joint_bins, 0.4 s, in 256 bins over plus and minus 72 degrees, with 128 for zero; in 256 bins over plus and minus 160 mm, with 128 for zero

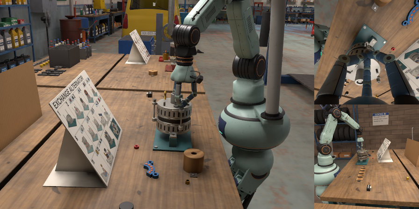R joints -49 17 105 -5 54 48, 306 347 175, 0 0 -100, 100 7 1, 0, tips 0 -6 143, 9 4 144, -6 5 144. Torso joints 309. Base. Camera 358 1418 536, 4 -95 -32, -100 -5 3

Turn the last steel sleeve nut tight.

128 128 128 128 128 138 43 128 128 128 128 128 128 128 128 128 128 128 128 128
